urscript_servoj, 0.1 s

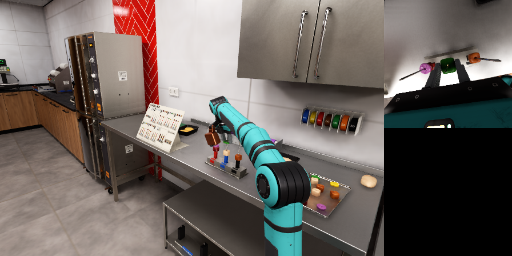R joints -70 8 75 -19 86 -121, 375 637 177, 37 6 -93, 17 -98 0, 34. Base. Camera -396 -180 602, 52 80 -31, 84 -55 1
servoj([-1.2161, 0.1335, 1.3111, -0.3349, 1.5000, -2.1089])
rq_move(176)
set_base([0.000, 0.000, 0.0000])

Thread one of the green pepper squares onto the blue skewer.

servoj([-1.2161, 0.1199, 1.4065, -0.3343, 1.4231, -2.0828])
rq_move(189)
